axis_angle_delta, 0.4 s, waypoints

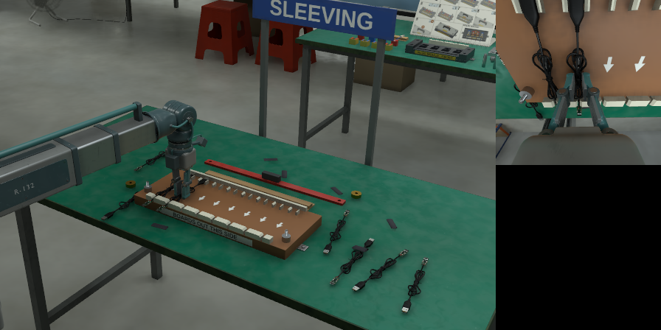R 651 257 46, 0 0 -100, 56 -83 0, 13. Base. Camera 186 -1218 903, 37 81 -45, 91 -41 1

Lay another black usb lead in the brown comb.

position: 0.0 0.0 -0.1; rotation: 0.65 -0.76 -0.03 0.3; gripper: 3.0
